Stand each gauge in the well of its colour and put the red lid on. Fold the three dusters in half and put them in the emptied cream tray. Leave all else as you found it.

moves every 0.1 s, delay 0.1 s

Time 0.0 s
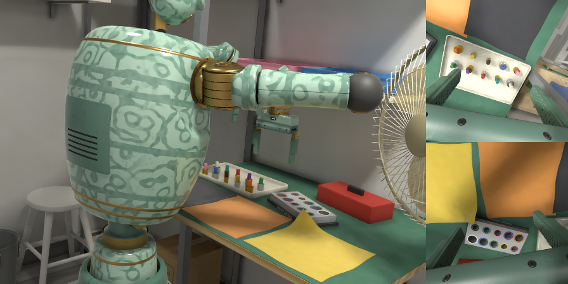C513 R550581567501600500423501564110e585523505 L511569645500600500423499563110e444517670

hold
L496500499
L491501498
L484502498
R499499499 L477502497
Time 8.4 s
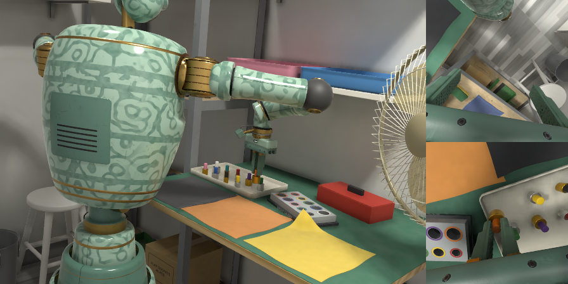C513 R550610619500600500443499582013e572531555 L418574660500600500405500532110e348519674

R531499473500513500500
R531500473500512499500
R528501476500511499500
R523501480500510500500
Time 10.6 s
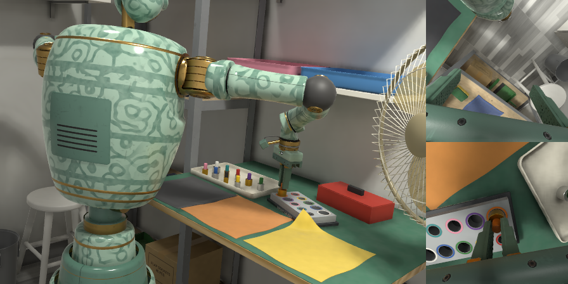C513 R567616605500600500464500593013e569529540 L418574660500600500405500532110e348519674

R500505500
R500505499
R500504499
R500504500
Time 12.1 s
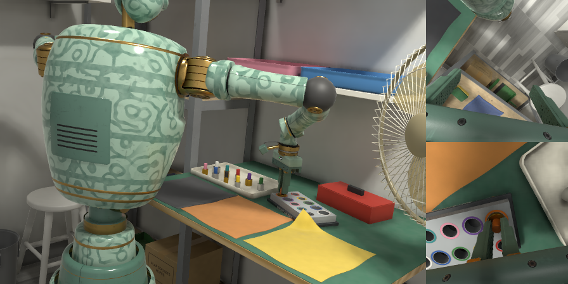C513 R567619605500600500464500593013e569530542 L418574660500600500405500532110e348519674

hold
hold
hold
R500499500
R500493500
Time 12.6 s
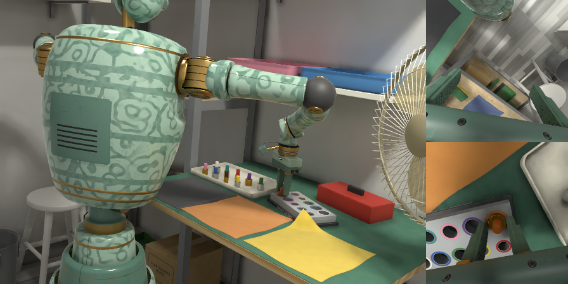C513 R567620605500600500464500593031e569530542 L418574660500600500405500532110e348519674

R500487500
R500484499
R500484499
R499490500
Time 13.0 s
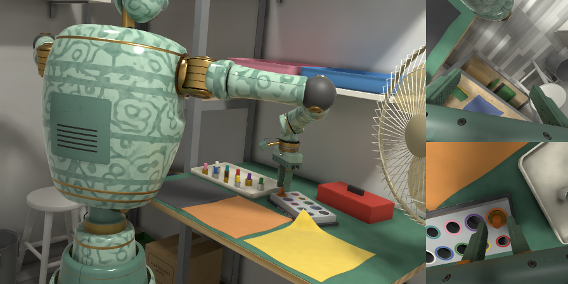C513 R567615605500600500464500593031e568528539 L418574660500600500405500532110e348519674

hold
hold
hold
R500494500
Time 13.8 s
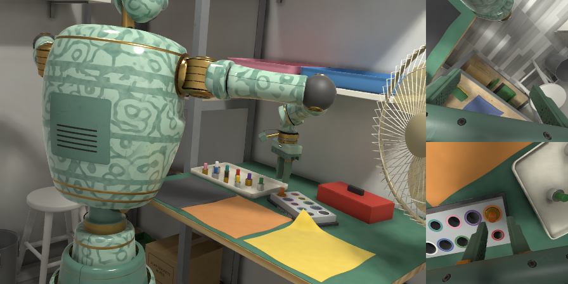C513 R565609610500600500458500591031e570529543 L418574660500600500405500532110e348519674

R483499538500488500500
R482499540500487500500
R482500539500487500500
R484504536500488500500
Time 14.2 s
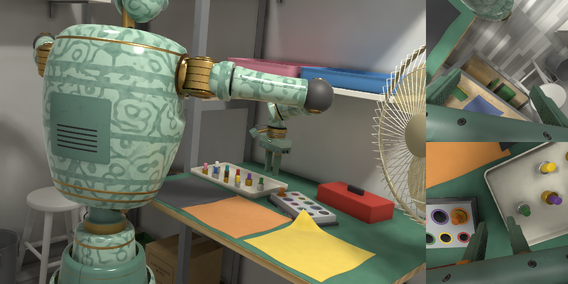C513 R557610627500600500442500582031e572533560 L418574660500600500405500532110e348519674

R487510530500490500500
R492519519500494500500
R496525508
R499523501
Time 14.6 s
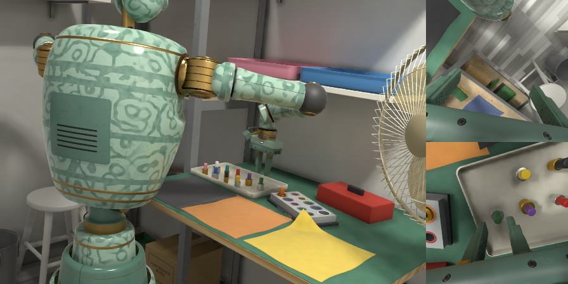C513 R553617635500600499434501575031e571537571 L418574660500600500405500532110e348519674

R500517499e499504505
R500508499e500500502
R500502500
hold
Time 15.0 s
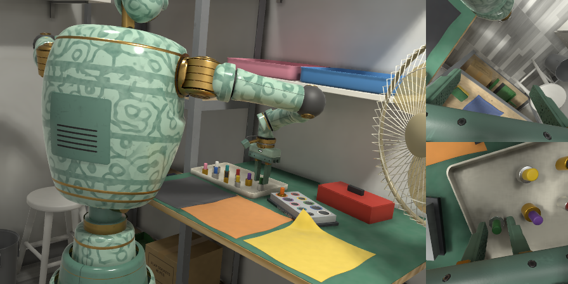C513 R553622635500600500434500575031e571538572 L418574660500600500405500532110e348519674

hold
hold
hold
R499499499
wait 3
R500499500500500500469
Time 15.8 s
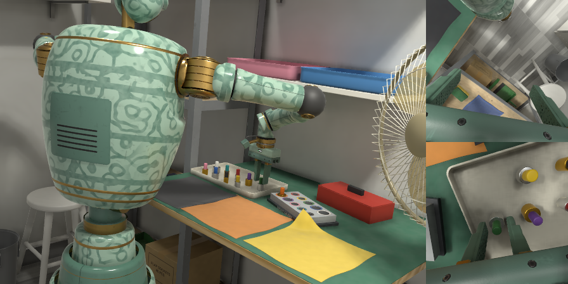C513 R553622635500600500434500576031e571538572 L418574660500600500405500532110e348519674

hold
hold
hold
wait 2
R500494499
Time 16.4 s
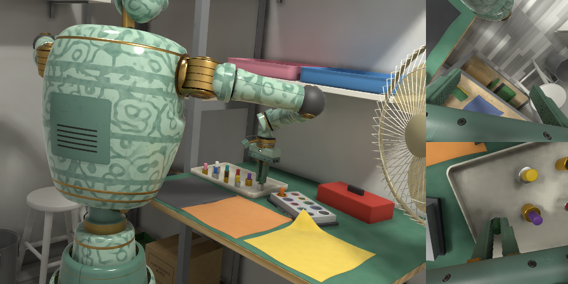C513 R553622635500600500434500576013e571538572 L418574660500600500405500532110e348519674

R500487499
R500478499
R500472499
R502470496500501500500
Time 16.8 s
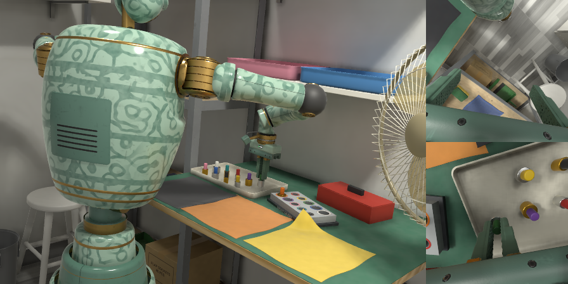C513 R553615635500600500435500576013e572535570 L418574660500600500405500532110e348519674

R506473490500502500500
R513483480500504500500
R520494472500506500500
R523499468500507500500
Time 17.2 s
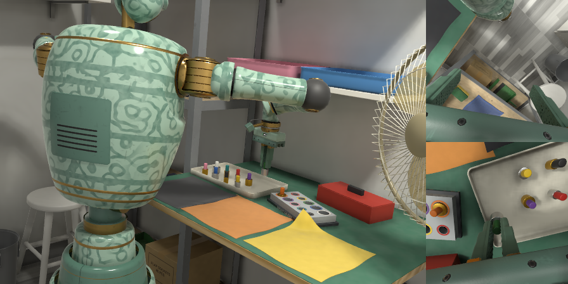C513 R557606629500600500438500579013e572532560 L418574660500600500405500532110e348519674

R523500467500507500500
R522500467500507500500
R522500467500507499500
R523500467500507499500
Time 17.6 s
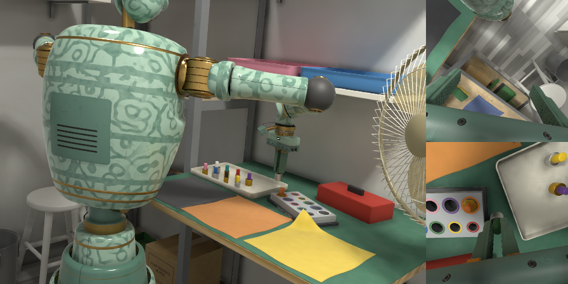C513 R567606616500600500447500585013e570529545 L418574660500600500405500532110e348519674

R523499467500507500500
R523499467500507500500
R523500468500507500500
R522500468500507500500
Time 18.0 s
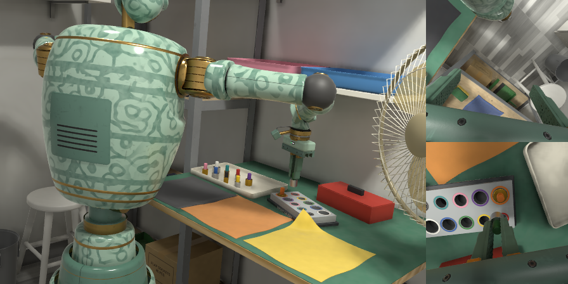C513 R578606602500600501456499590013e566526533 L418574660500600500405500532110e348519674

R521502469500507500500e490498480
R515509478500505499500
R509516489
R503517496
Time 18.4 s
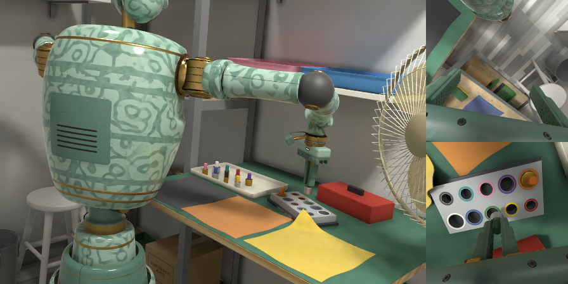C513 R585609591500600501463499593013e564526528 L418574660500600500405500532110e348519674

R501514499
R499507499500500500500
hold
R500499500
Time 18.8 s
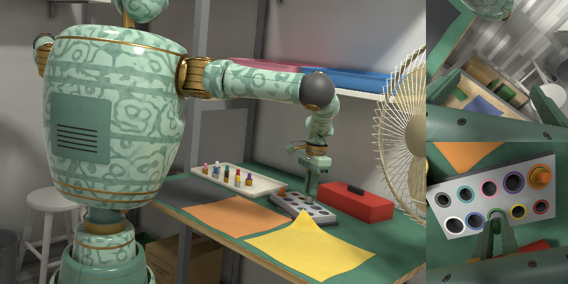C513 R586614590500600501463500593013e565526530 L418574660500600500405500532110e348519674

hold
hold
hold
R499500500
R499502500
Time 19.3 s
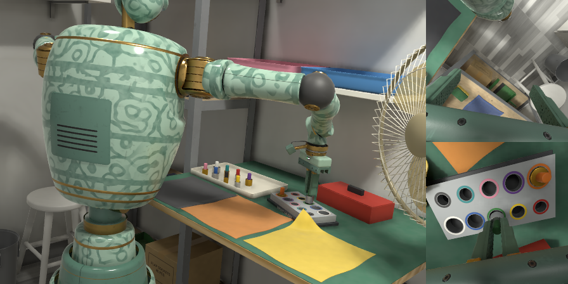C513 R586614591500600501463500593013e565526530 L418574660500600500405500532110e348519674

R500504499
R500505499
R500505500
R500505500
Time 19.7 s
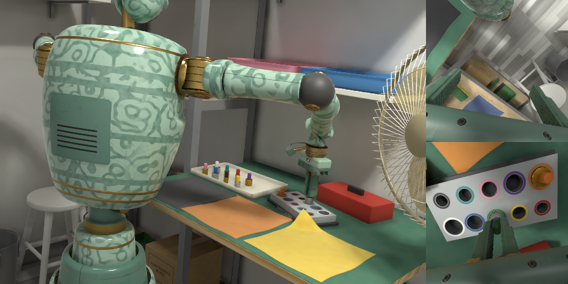C513 R586616590500600501463500593013e565527531 L418574660500600500405500532110e348519674

R500504500
R500504500
R500504500
R500505500
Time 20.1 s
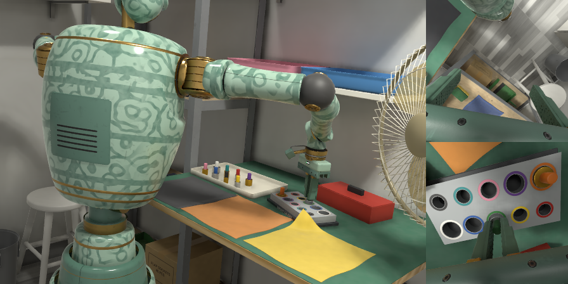C513 R586618590500600501463500593013e565527532 L418574660500600500405500532110e348519674

R500504500
R500502500
R500499500
hold
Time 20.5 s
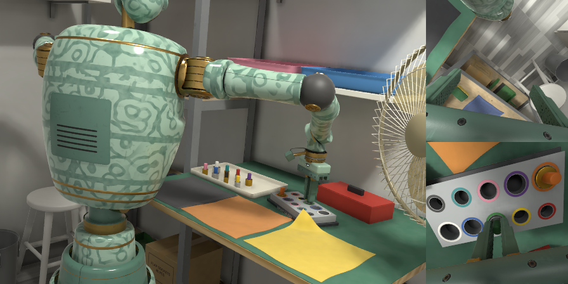C513 R586619590500600500463500593013e566527532 L418574660500600500405500532110e348519674

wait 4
R500500500500500500518
hold
hold
hold
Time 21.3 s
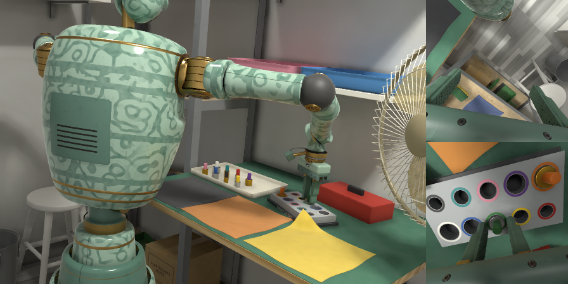C513 R586619591500600500463500593031e566527532 L418574660500600500405500532110e348519674

R499498499
R499493499
R500487500
R500485500
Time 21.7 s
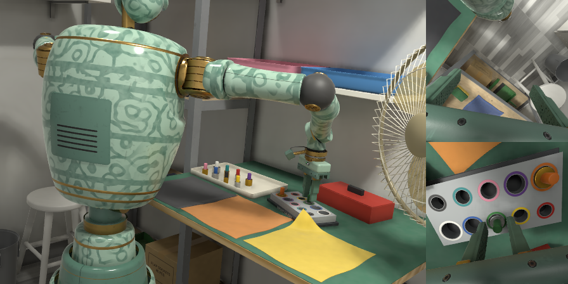C513 R586617590500600500463500593031e565527531 L418574660500600500405500532110e348519674

R499486500
R499491500
hold
hold
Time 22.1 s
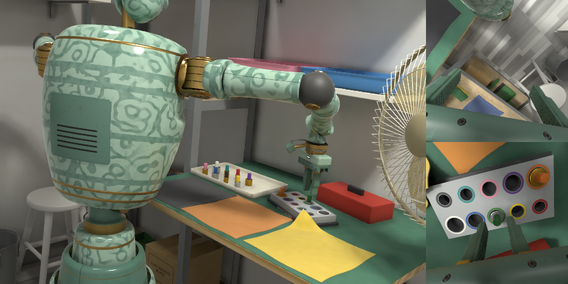C513 R586613591500600500463500593031e564526529 L418574660500600500405500532110e348519674

hold
R499494500
R498489501
R490490508500498500500
R481495516500496500500
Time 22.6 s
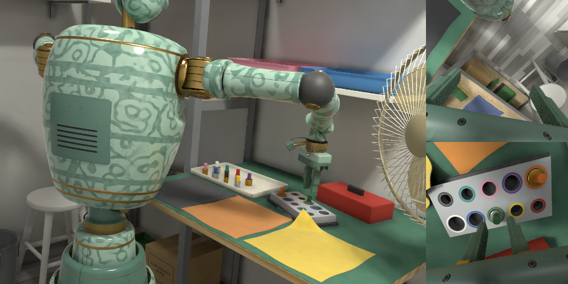C513 R585610591500600501463500593031e564525529 L418574660500600500405500532110e348519674

R474498524500495500500
R470499527500495500500
R467499529500494500500
R467499529500494500500
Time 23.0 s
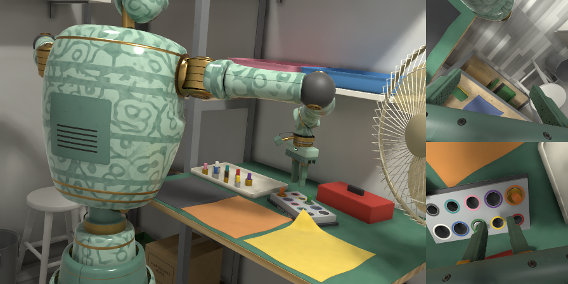C513 R573609601501600500456500590031e567527536 L418574660500600500405500532110e348519674

R467500528500494501500
R468500529500494501500
R468500529500494500500
R468499528500494500500
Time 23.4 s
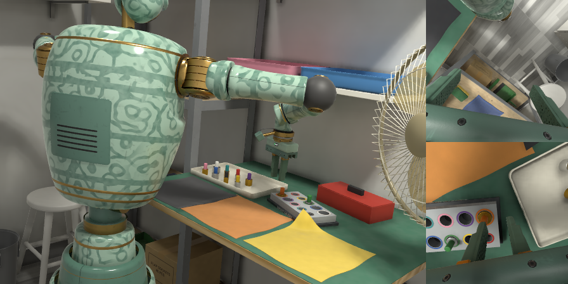C513 R559609613500600500448500586031e571531548 L418574660500600500405500532110e348519674

R468499528500494500500
R467499529500494500500e505505538
R467500529500494500500
R469500528500494500500
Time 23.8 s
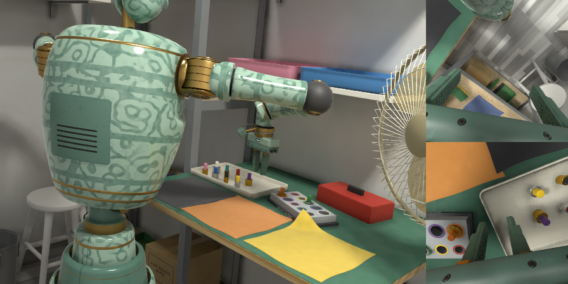C513 R545609626501600500441500581031e572534565 L418574660500600500405499532110e348519674

R472505525500494501500
R476510521500495501500
R485518513
R493525505
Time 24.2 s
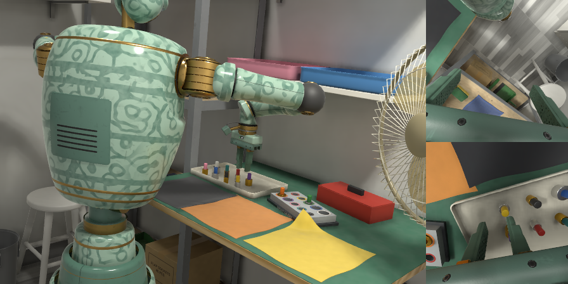C513 R534613635500600500435500576031e570538578 L418574660500600500405500532110e348519674

R499523501
R500516500
R500508499
hold
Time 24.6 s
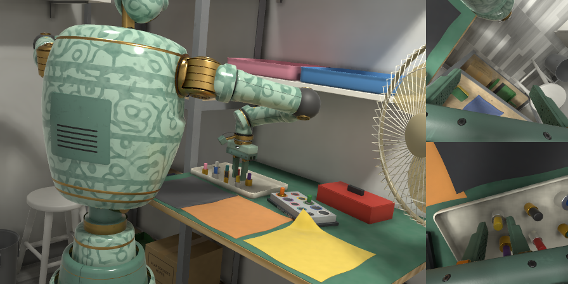C513 R533621636500600500435500576031e569541580 L418574660500600500405500532110e348519674

hold
hold
R500500500500500500469
hold
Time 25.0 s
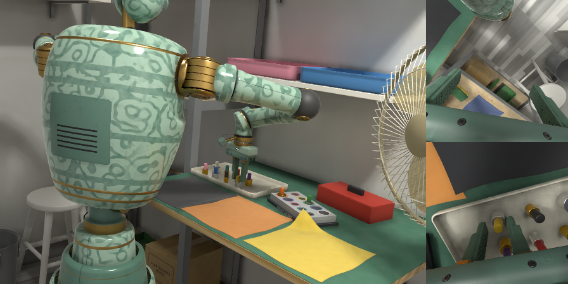C513 R533622636500600500435500576029e569541579 L418574660500600500405500532110e348519674

hold
hold
hold
hold
R500493500
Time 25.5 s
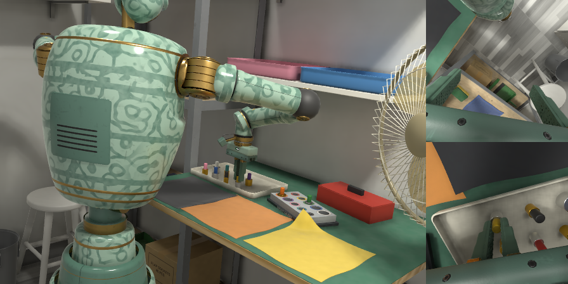C513 R533622636500600500435500576013e569541579 L418574660500600500405500532110e348519674

R500486500
R499477499
R500471498
R506470495500501500500
